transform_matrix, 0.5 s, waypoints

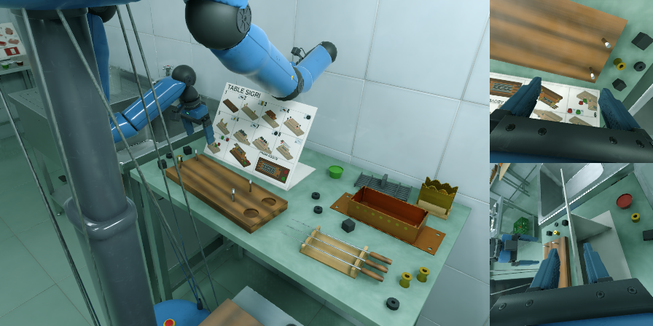R 612 51 283, -35 70 -62, 87 -1 -50, 40. L 339 157 164, 22 0 -98, 0 100 0, 94. Base. Camera -384 -681 704, 65 56 -51, 66 -75 0
right matrix: 0.352 0.866 -0.354 0.612 0.718 -0.008 0.696 0.051 0.600 -0.499 -0.625 0.283; gripper: 0.040
left matrix: -0.977 0.000 0.215 0.339 0.000 1.000 0.003 0.157 -0.215 0.003 -0.977 0.164; gripper: 0.094
base: 0.000 0.000 0.000

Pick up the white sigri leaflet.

right matrix: 0.354 0.865 -0.355 0.599 0.714 -0.005 0.700 0.081 0.604 -0.501 -0.620 0.252
left matrix: -0.977 0.000 0.215 0.341 0.000 1.000 0.003 0.156 -0.215 0.003 -0.977 0.163
